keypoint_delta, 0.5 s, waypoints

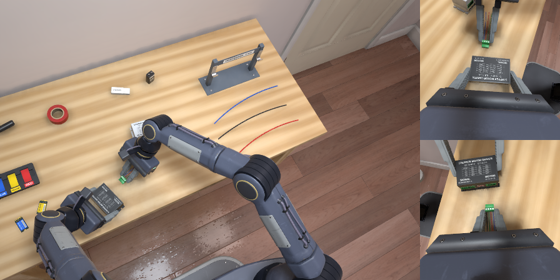R -58 1161 358, -37 86 -36, -70 0 71, 19. L -120 1150 268, 45 75 48, 73 0 -69, 86. Camera 1956, 16 91 39, 99 -17 0

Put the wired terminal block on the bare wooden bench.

R500501500509501491493501508 L500500500493500507507500493
